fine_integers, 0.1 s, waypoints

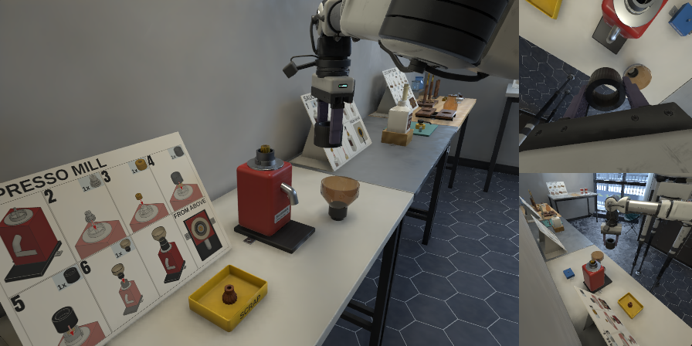R 700 -113 273, -1 1 -100, 60 -80 -1, 60. Camera 524 583 471, 41 -83 -38, -90 -44 -1
69997,-11295,27322,-29707,-9972,53,5950

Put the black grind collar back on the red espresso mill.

74410,-11191,27986,-28874,-12284,-58,4955
